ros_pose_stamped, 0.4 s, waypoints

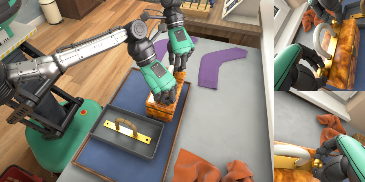R 637 -14 848, 0 2 -100, 88 -47 0, 17, tips 14 31 124, 23 61 125, 6 64 125, -10 41 57, -21 40 52. L 652 139 848, 1 0 -100, -58 82 0, 17, tips 15 -31 124, 23 -64 125, 5 -63 125, -9 -41 58, -21 -40 52. Camera 662 -340 1270, -20 60 -78, 96 29 -3
right_pose: {position: {x: 0.6371, y: -0.0142, z: 0.8481}, orientation: {x: -0.858, y: -0.514, z: -0.006, w: 0.006}}
right_gripper: {position: 0.0170}
right_thumb: {thumb_x: 0.0140, thumb_y: 0.0307, thumb_z: 0.1237}
right_index: {index_x: 0.0234, index_y: 0.0612, index_z: 0.1246}
right_middle: {middle_x: 0.0064, middle_y: 0.0641, middle_z: 0.1251}
right_ring: {ring_x: -0.0097, ring_y: 0.0413, ring_z: 0.0574}
right_little: {little_x: -0.0214, little_y: 0.0402, little_z: 0.0522}
left_pose: {position: {x: 0.6518, y: 0.1393, z: 0.8477}, orientation: {x: -0.303, y: 0.953, z: 0.001, w: 0.004}}
left_gripper: {position: 0.0168}
left_thumb: {thumb_x: 0.0153, thumb_y: -0.0314, thumb_z: 0.1237}
left_index: {index_x: 0.0232, index_y: -0.0637, index_z: 0.1246}
left_middle: {middle_x: 0.0053, middle_y: -0.0628, middle_z: 0.1246}
left_ring: {ring_x: -0.0095, ring_y: -0.0405, ring_z: 0.0579}
left_little: {little_x: -0.0210, little_y: -0.0398, little_z: 0.0524}

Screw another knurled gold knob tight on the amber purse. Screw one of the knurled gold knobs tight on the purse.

right_pose: {position: {x: 0.6366, y: -0.0140, z: 0.8484}, orientation: {x: -0.767, y: -0.641, z: 0.000, w: 0.001}}
right_gripper: {position: 0.0217}
right_thumb: {thumb_x: 0.0146, thumb_y: 0.0276, thumb_z: 0.1232}
right_index: {index_x: 0.0236, index_y: 0.0633, index_z: 0.1237}
right_middle: {middle_x: 0.0064, middle_y: 0.0664, middle_z: 0.1247}
right_ring: {ring_x: -0.0098, ring_y: 0.0412, ring_z: 0.0589}
right_little: {little_x: -0.0213, little_y: 0.0398, little_z: 0.0536}
left_pose: {position: {x: 0.6512, y: 0.1389, z: 0.8483}, orientation: {x: -0.398, y: 0.917, z: -0.001, w: 0.003}}
left_gripper: {position: 0.0220}
left_thumb: {thumb_x: 0.0153, thumb_y: -0.0289, thumb_z: 0.1239}
left_index: {index_x: 0.0233, index_y: -0.0674, index_z: 0.1249}
left_middle: {middle_x: 0.0053, middle_y: -0.0650, middle_z: 0.1246}
left_ring: {ring_x: -0.0095, ring_y: -0.0403, ring_z: 0.0595}
left_little: {little_x: -0.0210, little_y: -0.0393, little_z: 0.0538}
